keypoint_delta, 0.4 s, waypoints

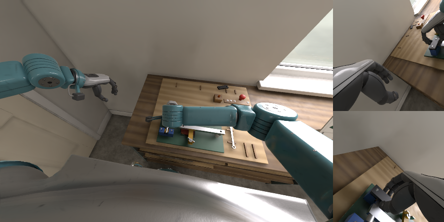R 19 503 286, -1 100 1, 16 -1 99, 23, tips 15 26 124, 24 65 126, 6 65 126. L -258 388 329, 0 100 0, -49 0 -87, 33, tips 15 -23 124, 23 -70 126, 7 -71 126. Base. Camera 588, 0 84 53, 100 0 0

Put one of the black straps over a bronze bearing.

R499500501500500489503501507t501495500i500505500m500505500 L500501500503499504499499496t500500500i501500500m500500500 B500500500
